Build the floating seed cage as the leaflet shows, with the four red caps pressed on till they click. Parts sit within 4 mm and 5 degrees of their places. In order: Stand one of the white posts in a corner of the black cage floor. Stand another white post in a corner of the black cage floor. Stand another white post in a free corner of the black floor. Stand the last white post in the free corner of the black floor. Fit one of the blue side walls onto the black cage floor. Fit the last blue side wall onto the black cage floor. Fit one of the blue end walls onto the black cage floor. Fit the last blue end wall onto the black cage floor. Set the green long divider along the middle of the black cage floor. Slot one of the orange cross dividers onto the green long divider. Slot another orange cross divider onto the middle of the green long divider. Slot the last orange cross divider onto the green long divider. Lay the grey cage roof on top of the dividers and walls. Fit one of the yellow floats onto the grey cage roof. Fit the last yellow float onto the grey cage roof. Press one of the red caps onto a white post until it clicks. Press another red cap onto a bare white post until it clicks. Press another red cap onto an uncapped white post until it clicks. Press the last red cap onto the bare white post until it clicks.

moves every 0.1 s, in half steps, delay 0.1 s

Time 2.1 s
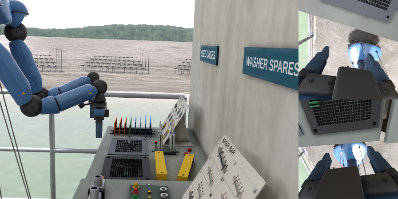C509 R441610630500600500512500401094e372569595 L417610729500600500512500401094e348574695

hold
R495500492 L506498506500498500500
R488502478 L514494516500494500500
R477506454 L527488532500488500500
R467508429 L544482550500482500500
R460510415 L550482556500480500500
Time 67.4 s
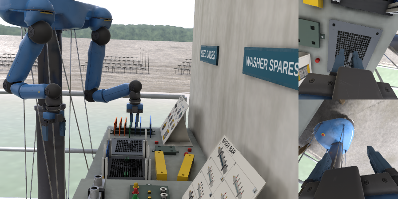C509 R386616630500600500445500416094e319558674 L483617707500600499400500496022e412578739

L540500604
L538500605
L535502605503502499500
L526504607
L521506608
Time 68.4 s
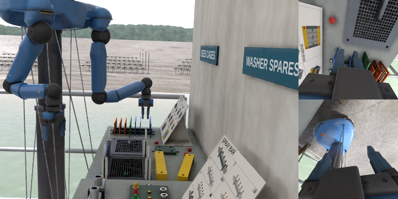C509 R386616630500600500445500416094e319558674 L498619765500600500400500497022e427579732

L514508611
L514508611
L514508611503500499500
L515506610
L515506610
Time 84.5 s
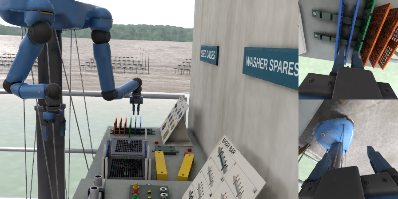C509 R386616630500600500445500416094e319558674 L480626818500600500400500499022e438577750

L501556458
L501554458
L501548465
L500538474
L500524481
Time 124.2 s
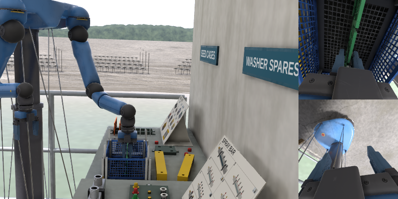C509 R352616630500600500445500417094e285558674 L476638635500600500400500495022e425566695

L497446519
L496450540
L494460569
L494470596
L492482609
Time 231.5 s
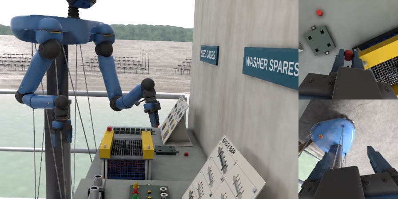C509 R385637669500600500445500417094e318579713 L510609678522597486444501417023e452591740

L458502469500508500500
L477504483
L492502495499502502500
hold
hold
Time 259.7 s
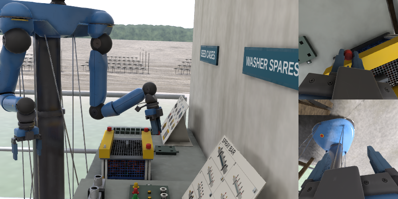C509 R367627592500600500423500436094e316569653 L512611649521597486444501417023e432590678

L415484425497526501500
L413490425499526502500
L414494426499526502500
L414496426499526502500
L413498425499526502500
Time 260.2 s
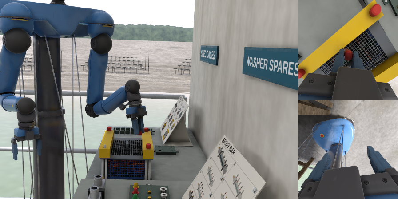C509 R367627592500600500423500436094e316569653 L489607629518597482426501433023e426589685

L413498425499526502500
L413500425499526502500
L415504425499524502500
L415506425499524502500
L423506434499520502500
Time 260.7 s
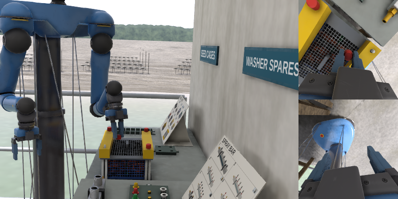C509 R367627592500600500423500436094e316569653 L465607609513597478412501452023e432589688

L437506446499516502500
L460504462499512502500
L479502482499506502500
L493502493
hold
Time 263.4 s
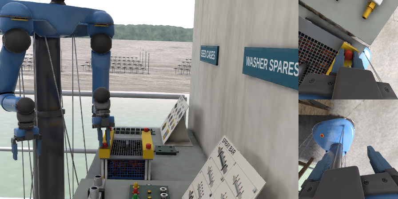C509 R367627592500600500423500436094e316569653 L452614599510596474407500462023e435590686

L501498503
L500496500
hold
hold
hold
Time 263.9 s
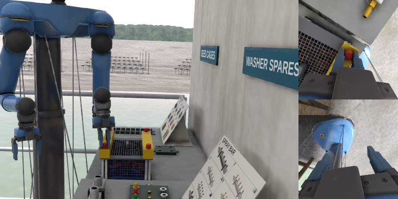C509 R367627591500600500423500436094e316569653 L453614599509597477407500462023e435590685

L499496502500500500517
hold
hold
hold
hold
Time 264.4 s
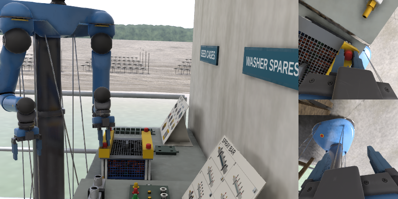C509 R367627592500600500423500436094e316569653 L452614599509597476407500462030e435590685

hold
hold
hold
L501486498
L497470498
L481462488
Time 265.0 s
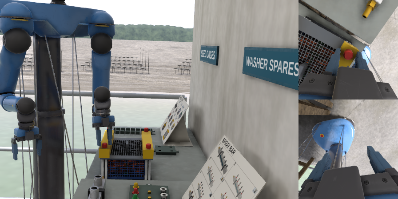C509 R367627592500600500423500436094e316569653 L452612599509597476407500462040e435590684

L463462476
L438482463
L419506453
L413520451
L414524452
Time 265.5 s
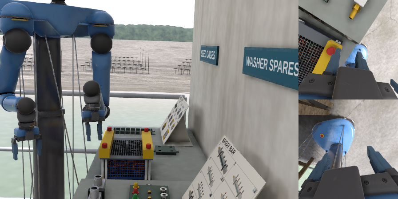C509 R367627592500600500423500436094e316569653 L439607592510597477407500462040e436590674

L424524459
L439520466
L460512477
L479506489
L492504495
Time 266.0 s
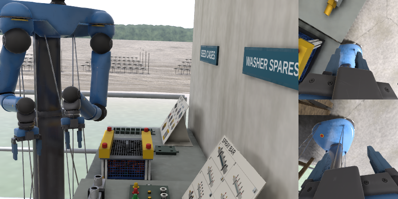C509 R367627592500600500423500436094e316569653 L421612582510597477407500462040e433589665

hold
hold
hold
hold
hold
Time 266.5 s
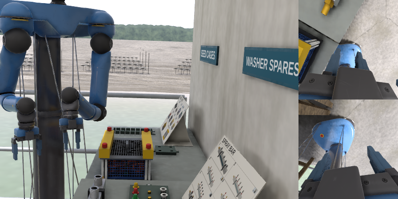C509 R367627592500600500423500436094e316569653 L420612581509597477407500462040e433589665

hold
hold
hold
hold
hold
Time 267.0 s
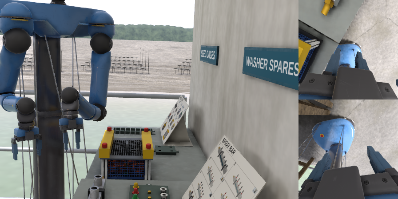C509 R367627592500600500423500436094e316569653 L420612581509597477407500462040e433589665

done
